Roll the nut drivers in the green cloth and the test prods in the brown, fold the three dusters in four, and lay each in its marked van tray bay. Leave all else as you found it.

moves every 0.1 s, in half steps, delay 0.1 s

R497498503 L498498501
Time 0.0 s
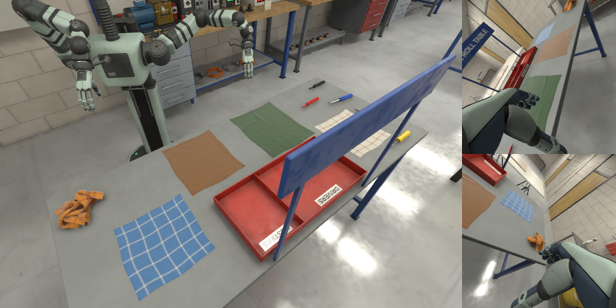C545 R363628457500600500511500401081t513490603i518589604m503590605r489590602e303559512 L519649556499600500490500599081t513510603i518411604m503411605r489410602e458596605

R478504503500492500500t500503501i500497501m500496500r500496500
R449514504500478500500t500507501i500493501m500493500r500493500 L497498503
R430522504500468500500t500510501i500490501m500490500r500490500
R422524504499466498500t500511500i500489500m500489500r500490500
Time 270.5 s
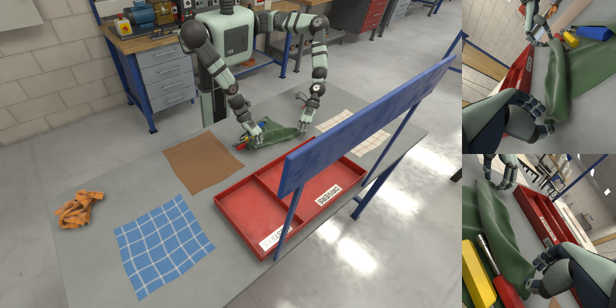C545 R526675448500600499577500436025t513520604i518558605m504558605r489558602e468567465 L586682475496600492545509589025t513479605i518442605m503442605r490442602e601589553

R496474499 L500474506
R496476499 L501474504
R496478501500498500500 L497476505500496500500
R493486511 L483480514502484499500
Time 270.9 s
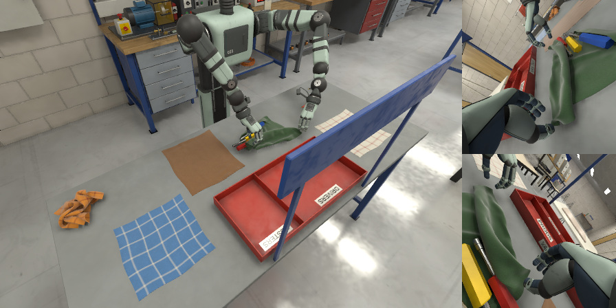C545 R525670448500600500577500437025t513520604i518558605m504558605r489558602e465564466 L585676476497600492544508589025t513479605i518442605m503442605r490442602e602585555

R489494518 L468488525502470499500
R488498523 L462490531503464501500
R489498525 L460492532504464501500
R489498525 L462492531504464501500
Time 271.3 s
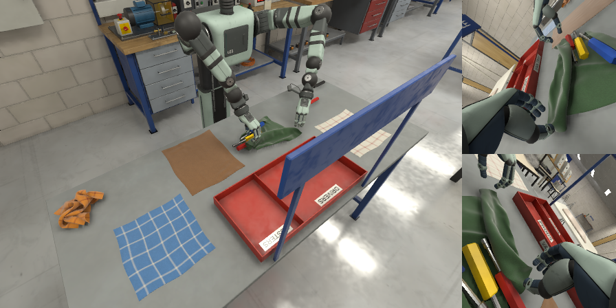C545 R523670452500600500578500437025t513520604i518558605m504558605r489558602e464562467 L578674482498600494521506598025t513479605i518442605m503442605r490442602e602580557

R490498522 L461492529502466499500e495490497
R490498522 L461492529502466499500
R489500525 L461492529504464501500
R488500523 L461492529504464501500
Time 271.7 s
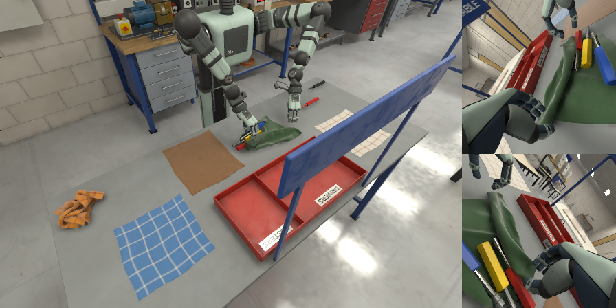C545 R521669456500600500578500437025t513520604i518558605m504558605r489558602e464561467 L571673487499600495498505600025t513479605i518442605m503442605r490442602e601578557

R488498523 L460492532504464501500
R488498523 L461492529503466501500
R488498523e495504497 L459492530503464501500
R489500525 L460494532504464501500
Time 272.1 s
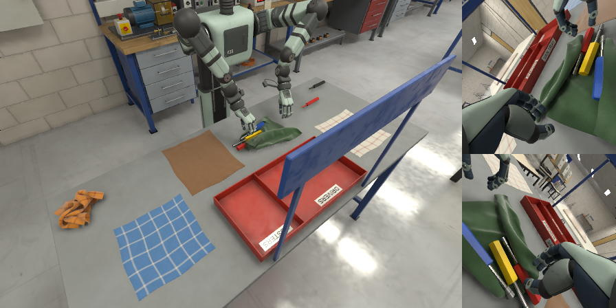C545 R519669462500600500578500437025t513520604i518558605m504558605r489558602e463561467 L562671494500600498468502595025t513479605i518442605m503442605r490442602e591573546

R488500523 L462494531504464501500
R489498525 L462492531504464501500
R490498522 L465492528502466499500
R494498515 L479496519502478499500
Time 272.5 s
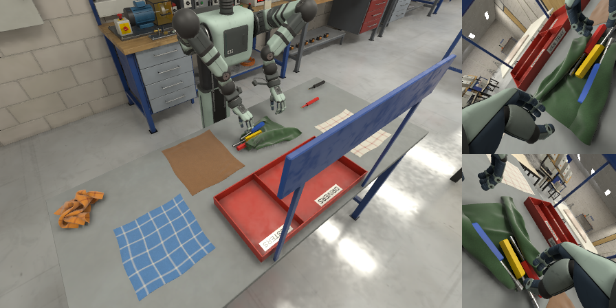C545 R516670466500600500578500437025t513520604i518558605m504558605r489558602e463561467 L554670499500600500447500585025t513479605i518442605m503442605r490442602e579570537

L494498508
L501498502500498500500
hold
L501500502
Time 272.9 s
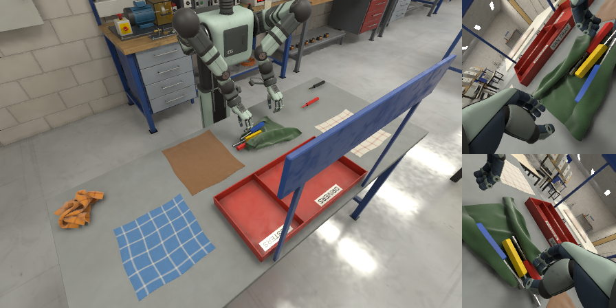C545 R516670467500600500578500437025t513520604i518558605m504558605r489558602e463560467 L553670501500600500442500581025t513479605i518442605m503442605r490442602e572569533

R500498500500498500500 L501500502500502500500
R507498489500490500500 L513498489500514500500e542508520
R516498478500480500500 L527498479500528500500
R520498472500474500500 L536498474500534500500
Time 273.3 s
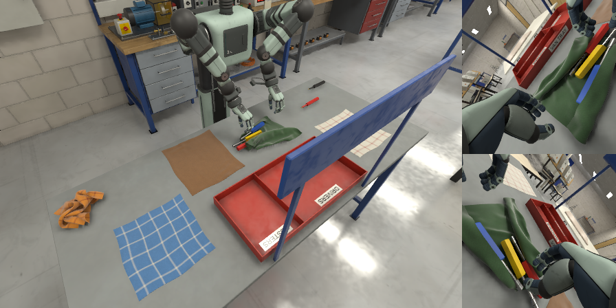C545 R517669465500600500581500441025t513520604i518558605m504558605r489558602e462561467 L555669499500600500448500585024t513479605i518442605m503442605r490442602e576570535

R520498470500474500500 L537498471498534501500
R518498471500474500500 L535496472498534501500
R518496471499474498500 L534496474498534501500
R518496471499474498500 L533496472500536500500
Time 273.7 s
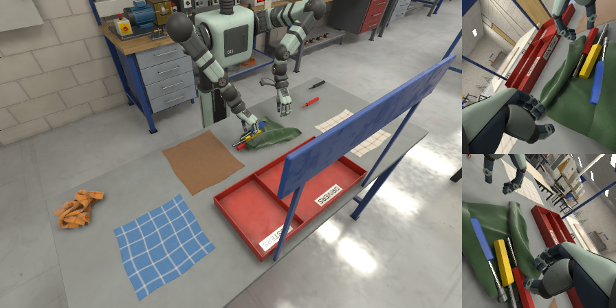C545 R522669457500600500592500461025t513520604i518558605m504558605r489558602e457564465 L563669492500600500474500597024t513479605i518442605m503442605r490442602e593572549

R518498471500476500500 L535496472500536500500
R518498471500476500500 L535496472498536501500
R520496470500474500500 L536498474498536501500
R520496470500474500500 L533498472499534498500e515516514
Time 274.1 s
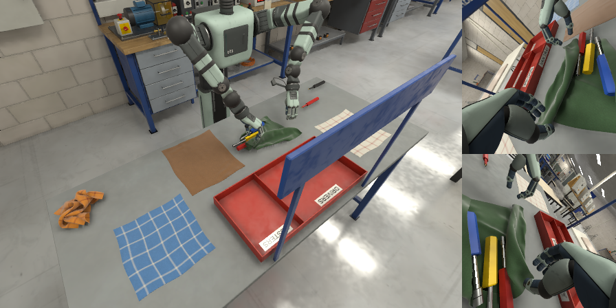C545 R526669450500600500598500479025t513520604i518558605m504558605r489558602e458566464 L571669485499600500501500600024t513479605i518442605m503442605r490442602e600575556

R518498471500474500500 L533498472499534498500e511518507
R518498471500476500500 L533496472500534500500
R518496471499476498500 L533498472500536500500
R518496471499474498500 L533498472498536501500
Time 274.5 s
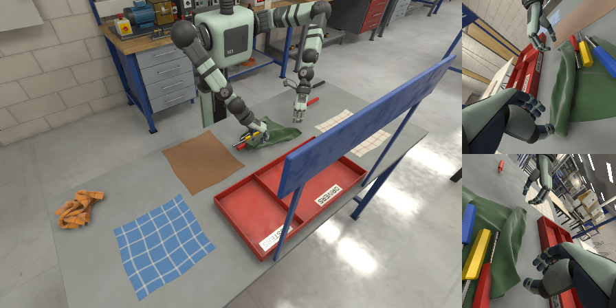C545 R531668443500600500600500498025t513520604i518558605m504558605r489558602e462569463 L579669478500600500527500596024t513479605i518442605m503442605r490442602e601578556

R516498472500476500500 L530498476498532501500
R512498484500486500500 L518498486500518500500
L505498496500506500500
hold
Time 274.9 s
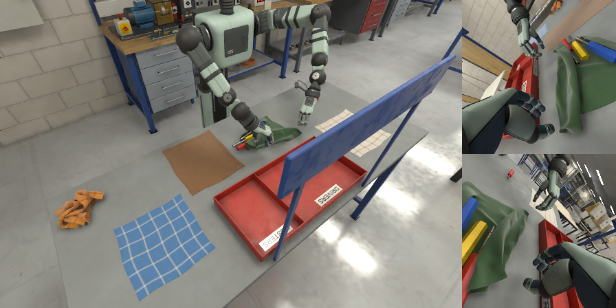C545 R533668439500600500600500510025t513520604i518558605m504558605r489558602e465572462 L583669475500600500541500591024t513479605i518442605m503442605r490442602e600580554

hold
hold
hold
hold
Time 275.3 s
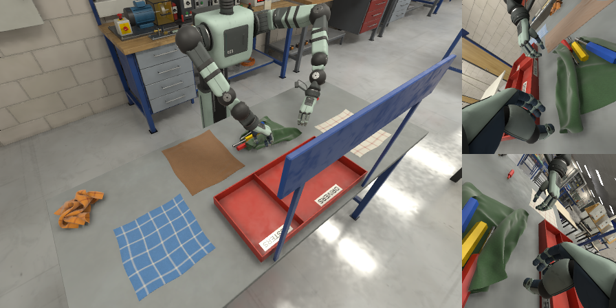C545 R533668439501600500600499509025t513520604i518558605m504558605r489558602e465572462 L583668475500600500541500591024t513479605i518442605m503442605r490442602e600580554

hold
hold
R502506506498490501500 L497506499499512498500
R506516506498482501500 L498516494499524498500
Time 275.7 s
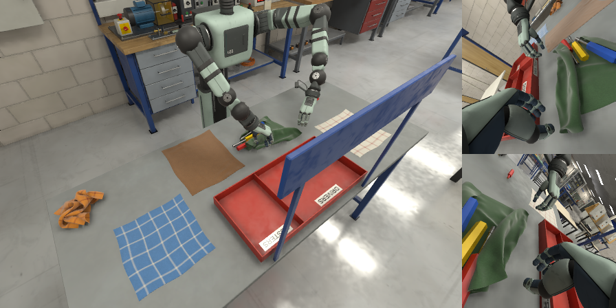C545 R533668439501600500599499510025t513520604i518558605m504558605r489558602e465572462 L583669475500600500542500591024t513479605i518442605m503442605r490442602e600580554

R509520508500478500500 L498520492500528500500
R509520508500478500500 L498520492500528500500
R509518508500480500500 L496518495500530500500
R508516510500480500500 L494518496500530500500
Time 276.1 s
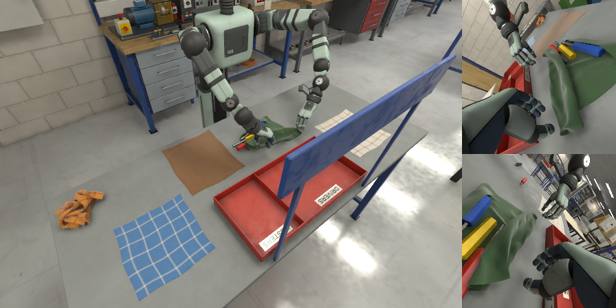C545 R535674440500600500596500528025t513520604i518558605m504558605r489558602e470577461 L582674472500600500563500578024t513479605i518442605m503442605r490442602e597585549

R508518510500478500500 L494518496499528498500
R507518508498480501500 L496516495499526498500
R503516510 L497516499500516500500
R497516511500496500500 L499514503
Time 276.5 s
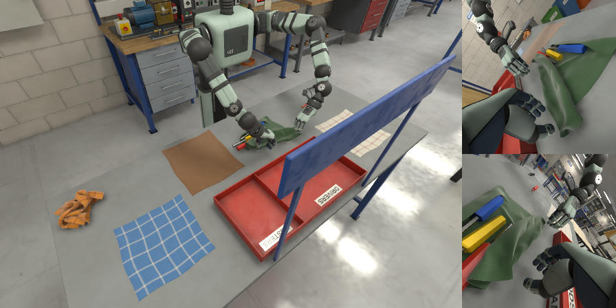C545 R537678442500600499592500540025t513520604i518558605m504558605r489558602e473581461 L582678471501600500576499565024t513479605i518442605m503442605r490442602e594589544

R495514512 L497512503
R495512512 L499512503
R495514512 L499514503
R496514514 L499514503
